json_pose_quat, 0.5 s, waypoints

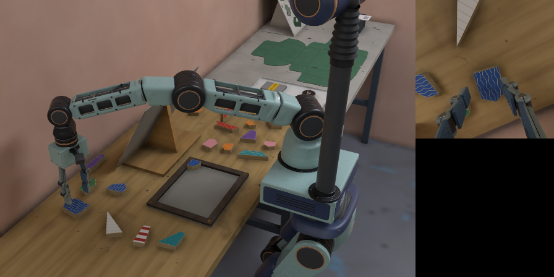R 607 376 71, -1 -1 -100, 21 98 -2, 58. Base. Camera -345 1352 1086, 39 -75 -54, -89 -46 -1
{"arm": {"position": [0.607, 0.376, 0.071], "rotation": [0.005, -0.104, -0.994, 0.008], "gripper": 0.058}, "base": [0.000, 0.000, 0.000]}

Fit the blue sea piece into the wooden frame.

{"arm": {"position": [0.614, 0.382, 0.067], "rotation": [0.002, -0.092, -0.996, 0.002]}}
